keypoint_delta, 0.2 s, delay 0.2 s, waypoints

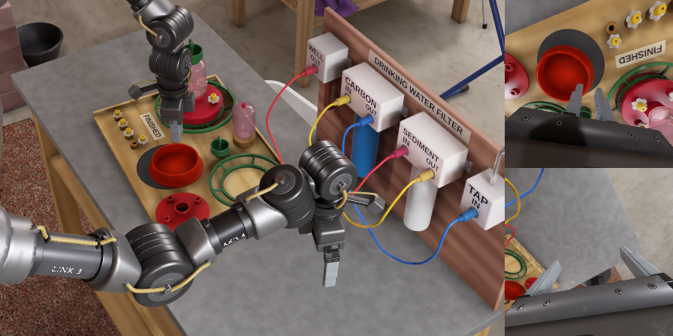R 119 1150 953, 0 100 0, 18 0 -98, 110. L -177 1308 1449, 0 100 1, 7 -1 100, 23. Camera 1388, 0 70 71, 100 0 0

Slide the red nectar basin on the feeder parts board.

R501500501501501500499501499 L500504500500500500500500500
